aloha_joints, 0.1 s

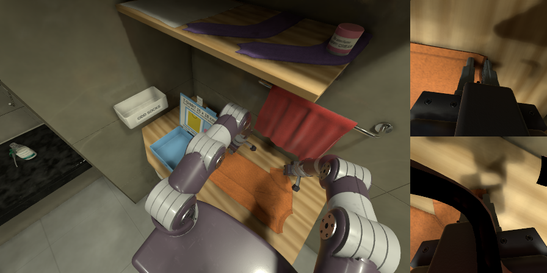R joints -8 64 27 60 31 13 -48, 590 -94 868, 30 15 -94, 44 -90 0, 16. L joints 0 74 5 73 159 -29 -77, 545 223 866, 3 17 -98, 99 -11 2, 17. Torso joints 841. Base. Head 35 52. Camera 4 43 1709, 50 35 -79, 57 -82 0
[-0.008, 1.285, 0.080, 1.272, 2.777, -0.498, -1.347, 0.19, -0.132, 1.115, 0.470, 1.038, 0.534, 0.220, -0.829, 0.17, 0.841, 0.000, 0.000, 0.000, 0.610, 0.909]

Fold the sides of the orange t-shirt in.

[-0.007, 1.282, 0.087, 1.280, 2.768, -0.488, -1.338, 0.12, -0.138, 1.118, 0.471, 1.039, 0.535, 0.215, -0.825, 0.11, 0.840, 0.000, 0.000, 0.000, 0.609, 0.909]
